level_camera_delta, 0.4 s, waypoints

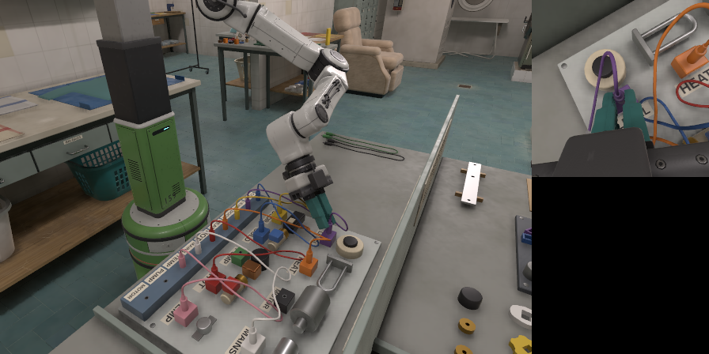R 134 472 605, 39 77 -51, -79 0 -61, 12. Base. Camera 535, 0 50 86, 100 1 0

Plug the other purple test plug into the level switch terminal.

R500512502501500500489 B500500500
